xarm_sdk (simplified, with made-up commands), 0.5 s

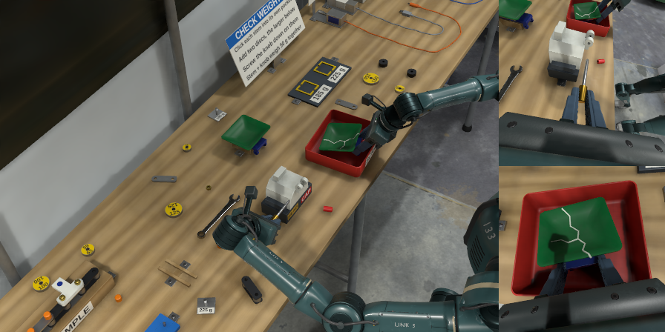R 518 -297 29, 57 7 -82, 12 -99 0, 49. L 603 109 106, -12 -76 -64, -99 15 0, 12. Base. Camera 148 1003 1395, 33 -59 -73, -90 -44 -6
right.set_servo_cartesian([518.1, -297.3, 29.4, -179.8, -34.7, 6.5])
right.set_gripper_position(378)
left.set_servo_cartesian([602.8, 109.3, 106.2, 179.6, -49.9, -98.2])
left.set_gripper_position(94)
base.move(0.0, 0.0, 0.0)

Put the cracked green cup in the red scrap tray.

right.set_servo_cartesian([518.4, -297.2, 24.8, -180.1, -34.5, 6.7])
right.set_gripper_position(486)
left.set_servo_cartesian([602.7, 109.3, 106.0, 179.6, -50.0, -98.2])
left.set_gripper_position(0)
base.move(-0.1, -0.1, 0.0)
